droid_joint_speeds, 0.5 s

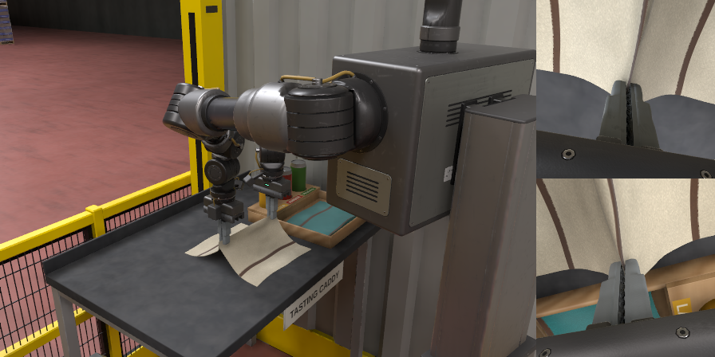R joints 81 -4 -122 44 -61 14 -137, 620 -90 881, 1 0 -100, 98 20 1, 2. L joints 84 5 -123 67 -57 6 77, 577 113 881, 1 0 -100, -98 -20 -1, 2. Torso joints 859. Base. Camera -463 778 1537, 73 -58 -36, -62 -79 0

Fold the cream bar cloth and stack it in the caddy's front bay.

[0.39, 0.16, 0.21, 0.46, -0.28, 0.03, 0.17, 1.00, 0.37, 0.12, 0.20, 0.36, -0.29, 0.13, 0.15, 0.98, 0.002, 0.000, 0.000, 0.000]
